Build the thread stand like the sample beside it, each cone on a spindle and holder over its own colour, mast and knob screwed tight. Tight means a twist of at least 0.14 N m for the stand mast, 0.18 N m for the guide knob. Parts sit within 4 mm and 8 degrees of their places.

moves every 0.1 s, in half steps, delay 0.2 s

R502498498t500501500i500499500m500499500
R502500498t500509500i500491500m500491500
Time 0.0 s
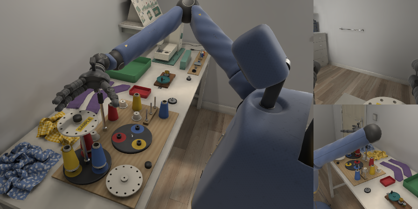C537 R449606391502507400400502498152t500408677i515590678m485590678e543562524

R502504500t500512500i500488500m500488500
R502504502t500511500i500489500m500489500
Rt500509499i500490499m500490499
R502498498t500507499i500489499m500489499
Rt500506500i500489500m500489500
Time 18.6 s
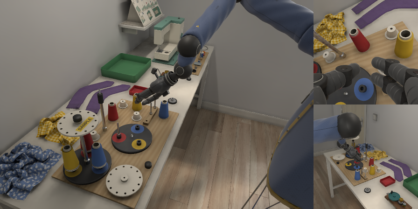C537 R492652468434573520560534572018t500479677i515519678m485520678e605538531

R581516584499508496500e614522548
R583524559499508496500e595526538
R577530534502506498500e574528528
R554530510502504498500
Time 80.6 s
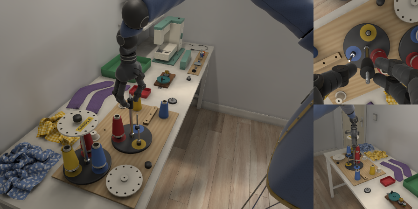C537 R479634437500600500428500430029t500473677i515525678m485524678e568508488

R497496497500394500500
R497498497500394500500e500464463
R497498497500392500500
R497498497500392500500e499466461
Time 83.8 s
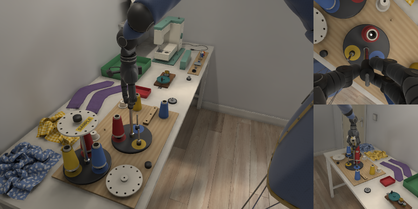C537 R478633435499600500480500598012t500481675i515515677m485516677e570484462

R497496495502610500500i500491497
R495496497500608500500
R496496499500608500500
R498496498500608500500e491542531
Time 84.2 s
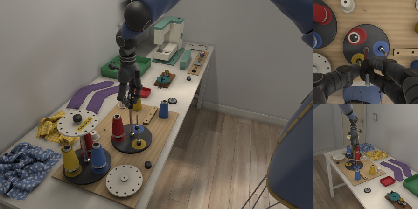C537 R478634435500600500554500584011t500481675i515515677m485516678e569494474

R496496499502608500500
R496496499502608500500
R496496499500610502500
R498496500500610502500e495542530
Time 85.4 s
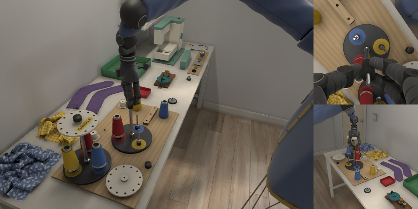C537 R478634436500600500525500403011t500482675i515516678m485517678e566517492

R500496498500602500500
R500496498500602500500
R500496498500604500500e494532510
R500496498502604500500
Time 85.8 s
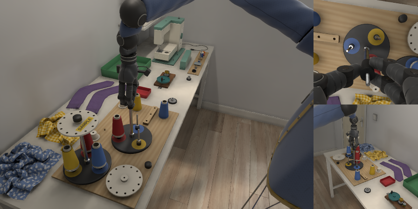C537 R479634436500600500462500407011t500482675i515515677m485516678e566522495

R500496498502604500500
R500496498500600502500e496528509
R500496498500594502500t500512495i500490496e500500500
R500496498500588500500e499476488
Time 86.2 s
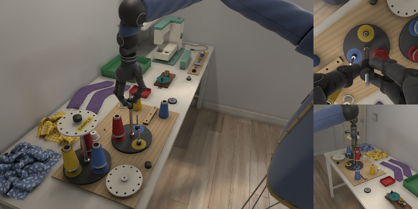C537 R479634436500600500406500465011t500481675i515515677m485515678e565530498

R499496496502576500500e503452479
R500496498502558500500e504446474
R500496498500532502500
R500496500500512502500e501488496
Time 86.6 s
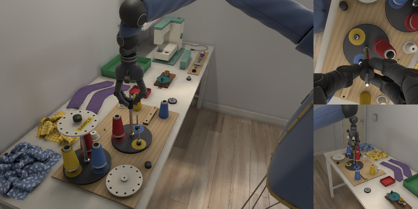C537 R479634436500600500401500514011t500481675i515515677m485515678e566525496

hold
R500496498500500500500
R502498498
hold
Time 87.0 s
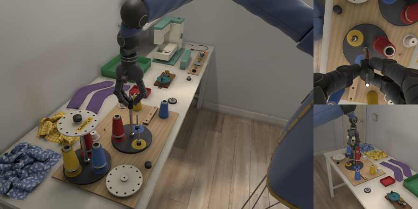C537 R479634436500600500403500524011t500481675i515515677m485515678e566520494

hold
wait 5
R500496498500502500500t500511496i500492498m500491497e499496496
R500496498500498500500t500504499i500497499m500496499e500484490
R500496500502476500500t500499500i500501500m500501500
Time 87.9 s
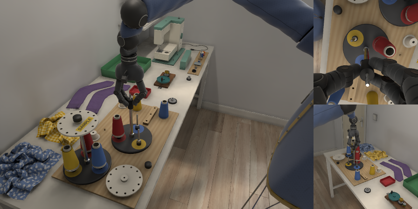C537 R479634436500600500403500523011t500481675i515515677m485515678e566520494

R500496500502450500500t500498500i500502500m500502500
R500496500500422500500t500497500i500503500m500503500e501478487
R498498500500404500500t500497500i500504500m500504500
R500498500500396500500t500494500i500507500m500507500e503466479
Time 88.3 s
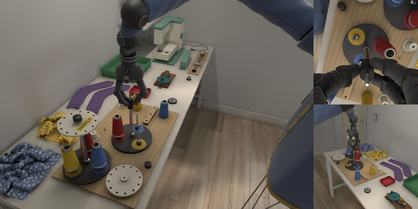C537 R479634436500600501400500507015t500479676i515516678m485517678e567516492

R500498498500396500500i500508499
R498496498500396500500t500498500i500506500m500505500e502466475
R498498498500396500500i500502500
R498498498500394500500e500466471
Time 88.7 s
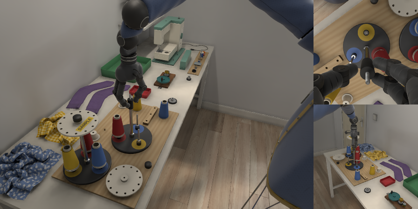C537 R479634436500600500426500433028t500473676i515524678m485523678e568507487

R498498498500396500500
R498496498500396500500t500500501e498466466
R499498496500392500500
R499496496500390500500e499464459
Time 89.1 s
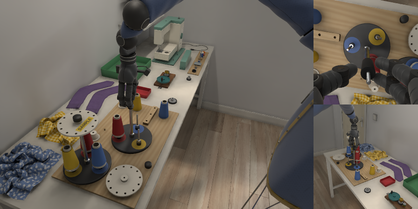C537 R478634437500600500492500400028t500474676i515525678m485525678e568499480

R497498497500390500500
R499498494500390500500
R499498494500390500500e498468453
R501498494500390500500
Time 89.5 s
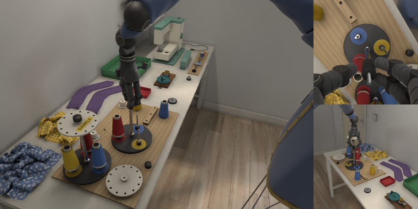C537 R478634437500600500557500418029t500474677i515525678m485525678e568493474

R501496494500390500500
R501498494500390500500e497470449
R501498496500392500500t500502500m500499500
R501498496500404500500t500506500i500496500m500495500e498488474
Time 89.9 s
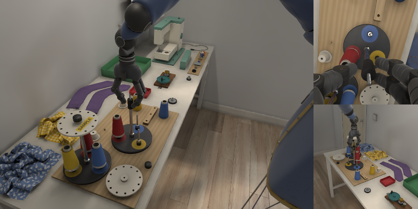C537 R477634436500600500599500483029t500474677i515525678m485525678e569486464

R503498495500422500500e498512517
R502498498500450500500t500506500i500496500m500495500e497522531
R500496500500478500500t500506500i500495500m500495500
Rt500506500m500495500
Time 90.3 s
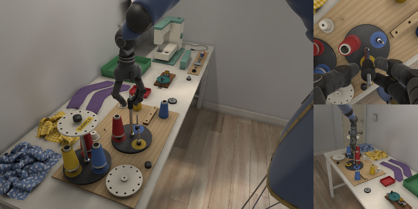C537 R478634435500600501584500554020t500479677i515522678m485521678e569483460

Rt500501499i500496500m500501500
R501498496500514500500t500500499i500495500e496520526
R499498496500534500500e495544557
R500500500500560500500t500508497i500497498m500493498e494564579
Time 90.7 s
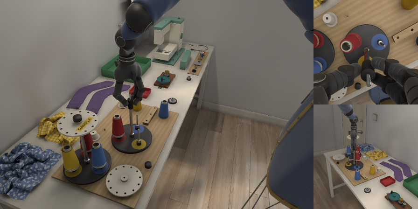C537 R477633435500600501582500557016t500481677i515518678m485520679e569485462

R500500500500582500500t500517494i500490496m500486496
R500498498500594500500t500525489i500484493m500479493
R499498496502598500500t500525488i500483493m500479492
R502496498502596500500
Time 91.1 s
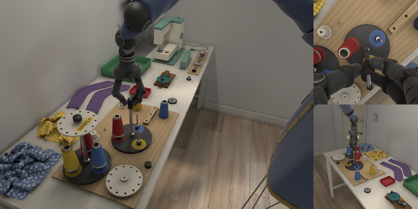C537 R477634436500600500597500523012t500483676i515516677m485519678e568493473

R502496498500598500500e495538532
R502496498500598502500
R501496496500598502500
R499496496500598500500
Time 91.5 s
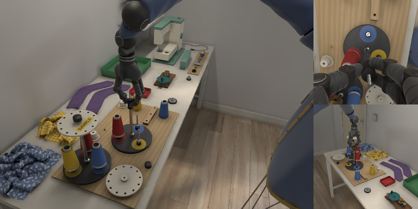C537 R478634437500600500585500447010t500485676i515515677m485519678e568503483

R499496496500598500500e493538522
R499496496502594500500
R499496494502592500500e496520509
R499496494500592502500e496518509
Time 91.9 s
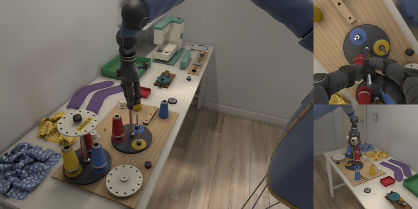C537 R478634437500600500531500405010t500485676i515515677m485519678e567510488

R497496495500594502500
R497496497500588500500
R497496497500574500500e494526512
R495496497500552502500
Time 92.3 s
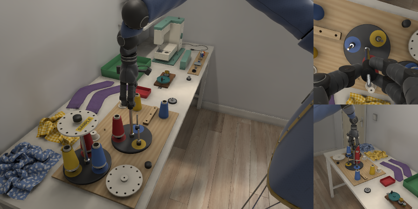C537 R479634437500600500474500404010t500484676i515515677m485519678e567513491

hold
R495496497500508500500
hold
hold
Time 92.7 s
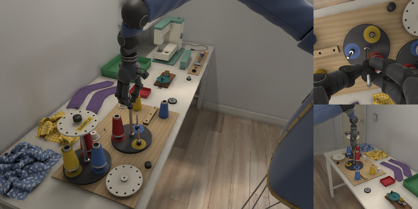C537 R479634436500600500439500421010t500484676i515515677m485519678e567517493

R493496497502516502500e498494492
R495496497502536502500e498480484
R495496497500544502500
R495496497500546500500e498504500
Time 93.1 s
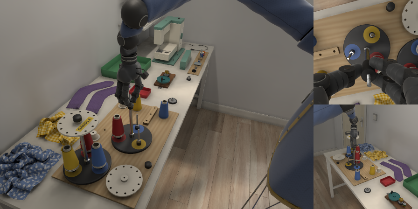C537 R479634436500600500433500426010t500484676i515515677m485519678e567515492

R496496499500546500500i500485494
R496496499500546502500
R496496499500546502500e498504502
R496496499500546500500e499484488
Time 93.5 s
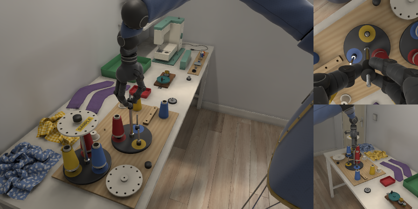C537 R479634436500600500415500448010t500484676i515515677m485518678e567516492

R496496499502546500500
R496496499502546502500e498504498
R496496499500548502500
R496496499500546502500
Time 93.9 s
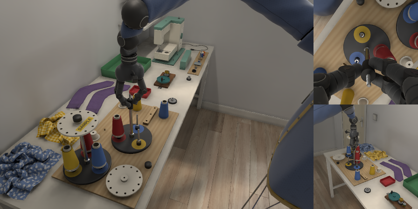C537 R479634436500600500402500478010t500484676i515514677m485518678e567515491

R496496501500534500500
R496496501500524500500
R502498498500496500500
Ri500488495m500479491
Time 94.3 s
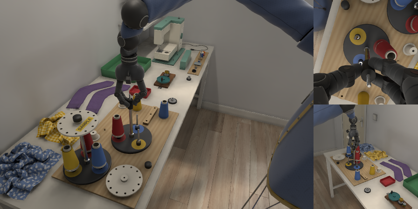C537 R479634435500600500400500509009t500484676i515514677m485518678e566518493

hold
hold
hold
R502498498
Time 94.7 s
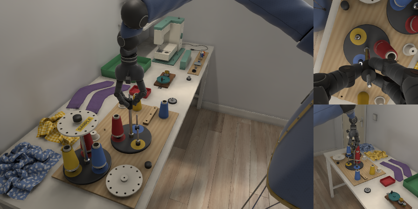C537 R479634435500600500400500506009t500484676i515514677m485519678e567518493

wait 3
Rt500521490i500489495m500482492
Rt500509496i500495498m500492497
Rt500499500i500501500m500501500
R502496498t500498500i500502500m500501500
Rt500497500i500503500m500502500
R502498498t500496500i500504500m500503500
Rt500489500i500512500m500510499
Rt500489500i500514500m500511499
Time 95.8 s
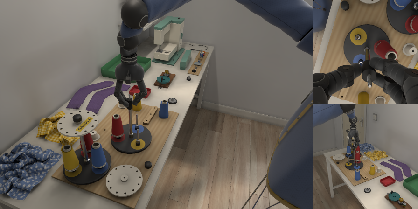C537 R479634435500600500400500506015t500482676i515517677m485522678e567518493

Ri500513500m500508499
Ri500505500m500501500
R501496496t500496500i500503500m500501500
R499484496t500494501i500503501m500503501e502482489
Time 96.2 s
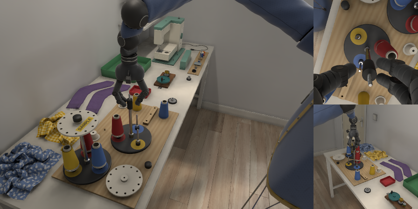C537 R479634435500600500400500506038t500471676i515531677m485532677e567518493

R498466498t500494500e507454478
R498448498t500496500e511446475
R498436498
R500446500
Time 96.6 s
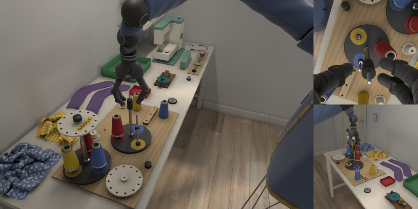C537 R479630435500600500400500505046t500465677i515533678m485534678e568510490

R498464500
R500484498
hold
hold
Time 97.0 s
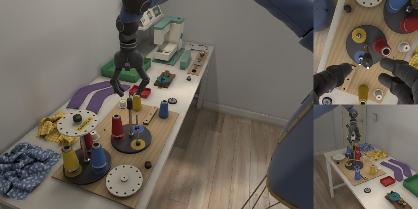C537 R479621436500600500400500505047t500464676i515534678m485534678e570506489

hold
hold
hold
R501498496
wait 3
R502488498
R500478498502494500500
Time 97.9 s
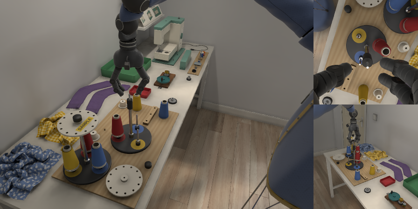C537 R479620435500600500400500505047t500464676i515534678m485534678e570506489

R490478500500468502500
R477488505501440504500e500480484
R465502510499418506500e497480478
R461510509501406506500
